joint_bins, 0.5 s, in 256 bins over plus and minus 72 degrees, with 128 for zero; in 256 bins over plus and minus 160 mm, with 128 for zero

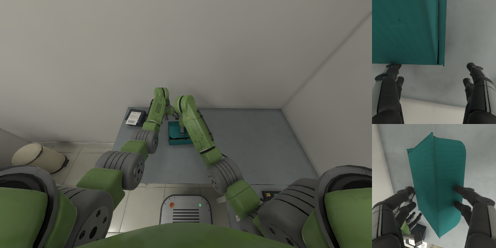R joints -27 -8 71 49 131 122 -18, 534 4 168, 24 0 -97, -97 -2 -24, 81, tips 19 -48 146, 18 49 147, -18 51 146, -18 -48 147. L joints -6 46 -3 51 151 110 62, 657 111 64, 4 -12 -99, -2 99 -12, 126, tips 19 74 146, 18 -74 147, -18 -74 147, -18 74 147. Torso joints 763. Base. Head 0 55. Camera 106 1 799, 57 0 -82, 0 -100 0

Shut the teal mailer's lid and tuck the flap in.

128 128 117 132 135 113 137 160 128 128 128 128 128 128 128 125 129 128 128 128 128 128 128 128 128 128 128 255 128 128 128 128 129 127 128 128 128 128 128 128 128 128 128 128 128 128
